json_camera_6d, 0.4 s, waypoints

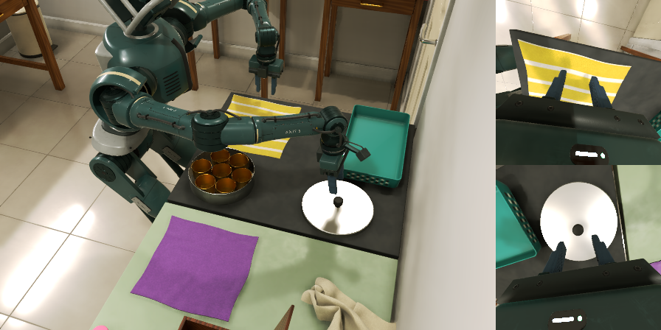R 244 48 1294, 17 75 64, -42 64 -64, 49. L 64 -270 1668, 2 71 71, 94 23 -26, 44. Base. Camera 1057, -2 -71 -70
{"right": {"position": [0.244, 0.048, 1.294], "rotation": [0.892, 0.159, -0.422, -0.418, 0.643, -0.642], "gripper": 0.049}, "left": {"position": [0.064, -0.270, 1.668], "rotation": [0.345, -0.668, 0.660, 0.938, 0.230, -0.257], "gripper": 0.044}, "base": [0.000, 0.000, 0.000]}

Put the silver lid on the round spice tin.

{"right": {"position": [0.258, 0.104, 1.342], "rotation": [0.892, 0.159, -0.422, -0.418, 0.643, -0.642], "gripper": 0.049}, "left": {"position": [0.064, -0.270, 1.668], "rotation": [0.345, -0.668, 0.660, 0.939, 0.230, -0.257], "gripper": 0.044}, "base": [0.000, 0.000, 0.000]}
